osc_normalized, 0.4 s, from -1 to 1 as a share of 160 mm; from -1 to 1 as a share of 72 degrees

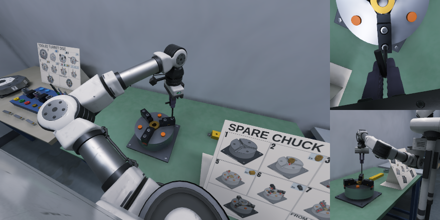R 639 140 258, 0 0 -100, 76 65 0, 8. Base. Camera 247 29 613, 67 25 -70, 35 -94 0

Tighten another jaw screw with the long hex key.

[0.027, -0.001, -0.001, 0.008, -0.002, -0.681, 1.00, 0.000, 0.000, 0.000]
